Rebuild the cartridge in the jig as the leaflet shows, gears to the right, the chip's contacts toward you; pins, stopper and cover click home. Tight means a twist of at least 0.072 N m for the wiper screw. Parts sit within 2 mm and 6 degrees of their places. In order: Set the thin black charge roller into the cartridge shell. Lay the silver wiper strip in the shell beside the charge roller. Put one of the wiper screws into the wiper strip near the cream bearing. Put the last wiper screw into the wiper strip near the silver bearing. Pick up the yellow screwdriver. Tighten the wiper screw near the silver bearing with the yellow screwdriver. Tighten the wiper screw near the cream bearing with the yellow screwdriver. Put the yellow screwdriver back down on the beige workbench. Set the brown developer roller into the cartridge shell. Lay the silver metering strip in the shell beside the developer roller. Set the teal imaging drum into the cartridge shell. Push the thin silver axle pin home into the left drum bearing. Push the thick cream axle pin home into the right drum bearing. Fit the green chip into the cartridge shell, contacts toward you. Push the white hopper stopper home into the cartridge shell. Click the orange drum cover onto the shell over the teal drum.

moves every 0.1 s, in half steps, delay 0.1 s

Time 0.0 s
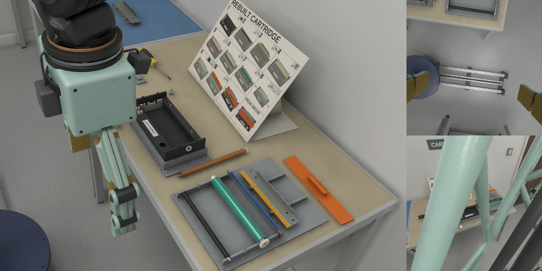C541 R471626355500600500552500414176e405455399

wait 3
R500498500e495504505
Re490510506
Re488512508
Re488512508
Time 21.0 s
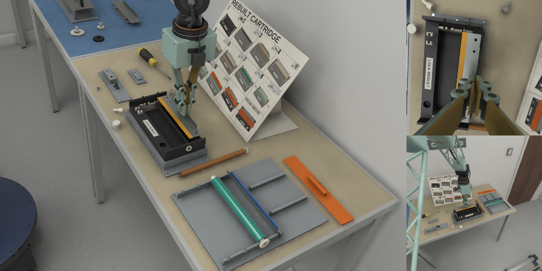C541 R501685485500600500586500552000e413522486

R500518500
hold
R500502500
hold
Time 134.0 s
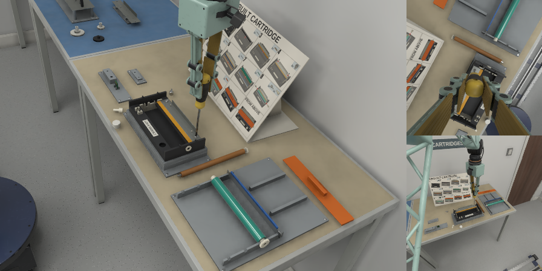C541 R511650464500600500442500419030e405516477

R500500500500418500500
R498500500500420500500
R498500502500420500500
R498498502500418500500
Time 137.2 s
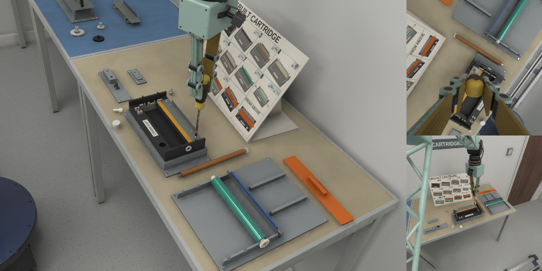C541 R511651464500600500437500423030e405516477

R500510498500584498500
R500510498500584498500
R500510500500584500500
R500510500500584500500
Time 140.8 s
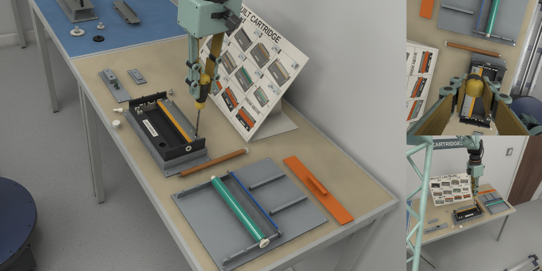C541 R511651464500600500424500435030e405516477

R500500502500420500500
R500500502500420500500
R500500502500420500500
R498502502500430500500
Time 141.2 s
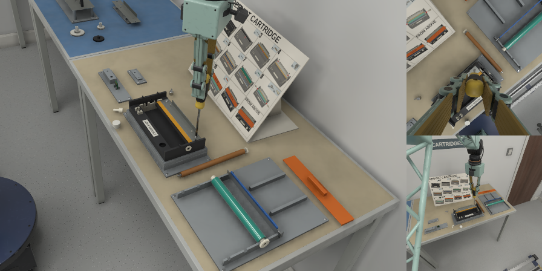C541 R511650464500600500475500403030e405516477

R498508500500460500500
R500512500500498500500
R502510500502538500500
R500512498502568500500
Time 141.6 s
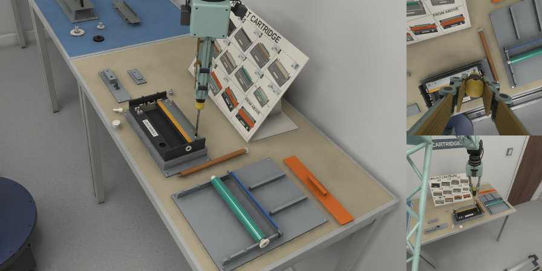C541 R511651464500600500505500400030e405516477

R500512498500580500500
R500512500500584500500
R500512500500584500500
R500512498500582500500
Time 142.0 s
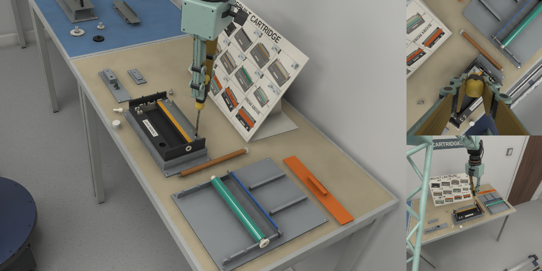C541 R511651464500600500453500412030e405516477

R500512498502582500500
R500512498500582500500
R498512500500582498500
R498512500500582500500
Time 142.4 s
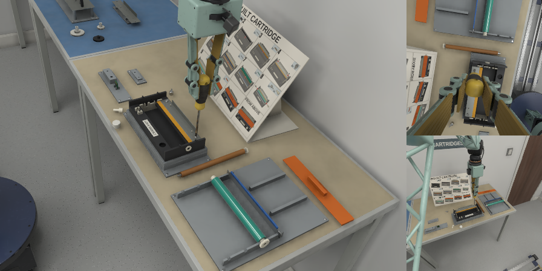C541 R511651464500600500411500454030e405516476

R500512498500582500500
R500512498500584500500
R498512500500584500500
R498512500500584500500
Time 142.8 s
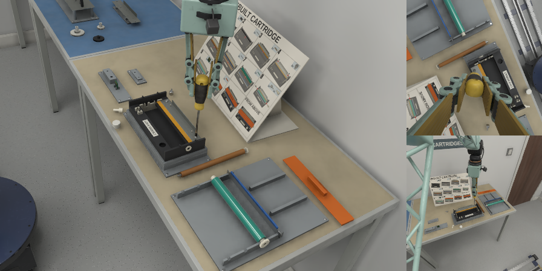C541 R511651463500600500401500512030e405516476

R500512500500584500500
R498512500500584500500
R500512500500570500500
R500512500500540500500
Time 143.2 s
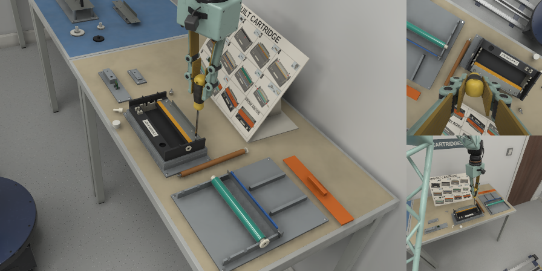C541 R511651463500600500425500566030e405516476

R500512500
hold
hold
R500500500500496500500
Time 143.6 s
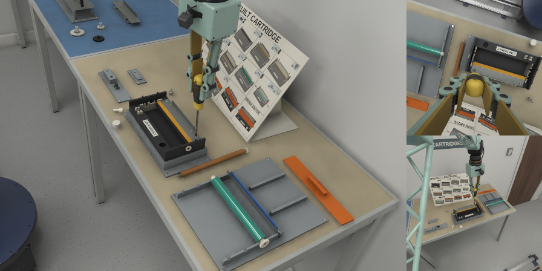C541 R511651463500600500436500577030e405516476

R499488504500488500508
R493470525498482500500
R485462552494476499500
R474472584490464500500
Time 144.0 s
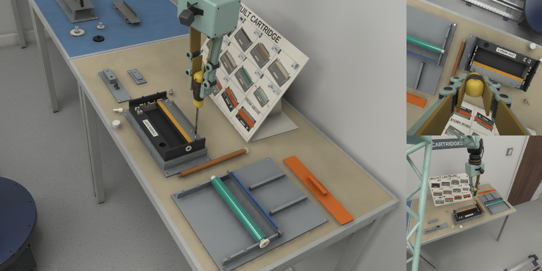C541 R510648465500600500430500571030e403515477

R466486609489452502500
R461492623489446504500
R461494625491446504500
R461494625493446503500
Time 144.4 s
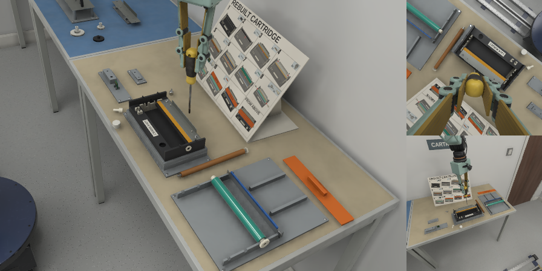C541 R503644487502600491410505544031e395509491

R463494625493446503500
R461492623491448502500
R463494623491448504500
R463494623493446505500
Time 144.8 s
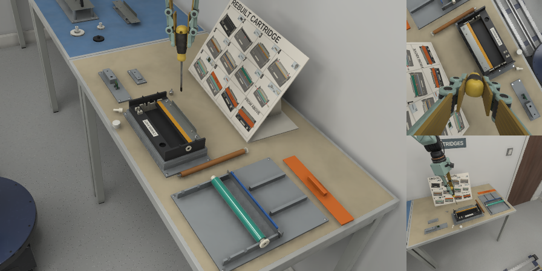C541 R495643513506599484400507505031e388505505

R463494623493446503500
R461494623491446502500
R462496619491448502500
R467516605493454503500
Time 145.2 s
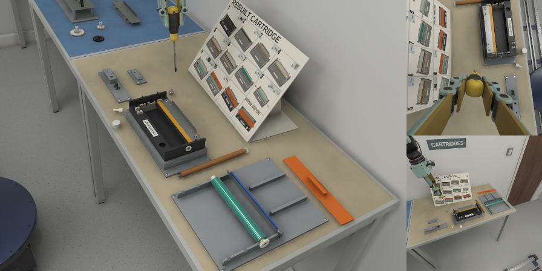C541 R487641540512597479407504464031e381504518

R474536584495462503500
R485556552500476502500
R495564523502490500500
R499568504
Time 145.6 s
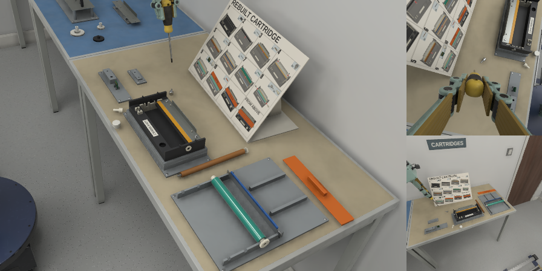C541 R481648559517596477420499440031e379506528

R500566500
R498564500
R495560505503500503500
R480552528509500508500
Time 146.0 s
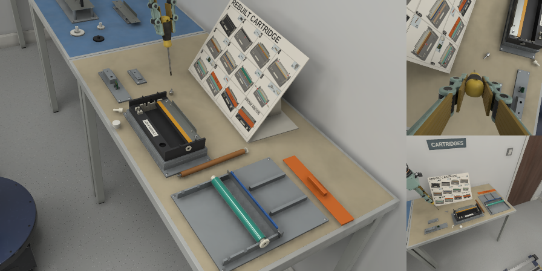C541 R481662559517596478421500439031e385509531

R460542551516500512500
R455552558521500515500
R458560552523500517500
R465568548523500517500
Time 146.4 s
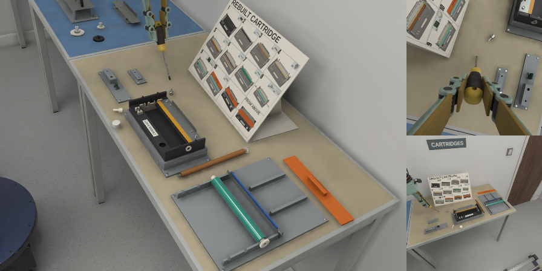C541 R473672568511598487421500439031e387512534

R468574544521500517500
R472576535514500511500
R478578528
R483578521
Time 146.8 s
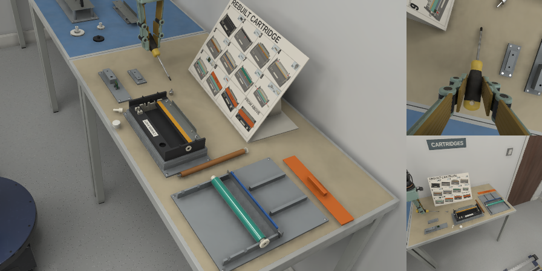C541 R467688577501600498421499439031e395518538

R489570514
R494542507
R498512502
hold
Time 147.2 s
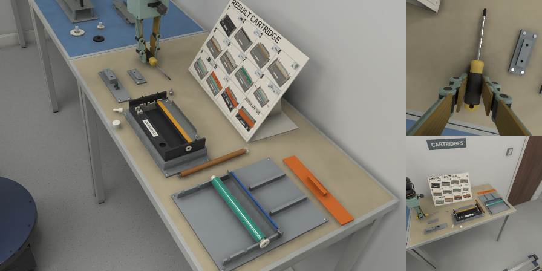C541 R464702581500600499421499439031e401525543

hold
R500500502500500500515
hold
R500500500
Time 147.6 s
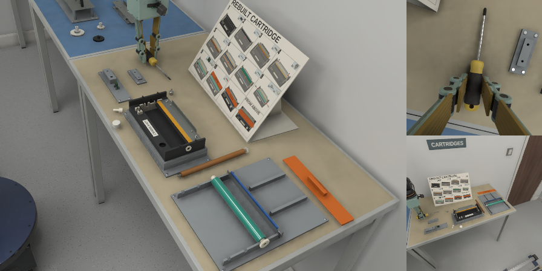C541 R464702581500600500421500439030e401524543

hold
hold
hold
hold
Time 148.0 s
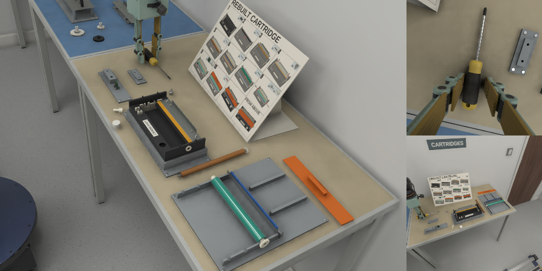C541 R464702581500600500421500439046e401524543

hold
R500472500
R500442498
R502412492500496500500
R512406480500492500482
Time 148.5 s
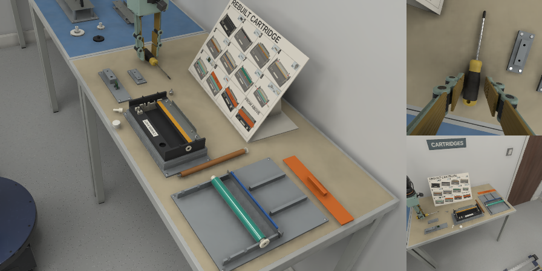C541 R464696580500600500421500439046e398521541

R529424443500482500500
R545456407500470502500
R556484385500464502500
R559496380498462502500
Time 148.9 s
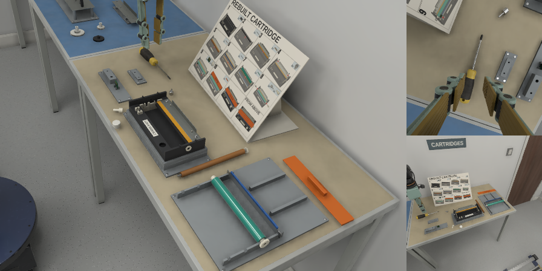C541 R470680570501600501430501428034e393514530

R559500378498460500500
R561504378496460499500
R559502378497460497500
R561502378497460497500
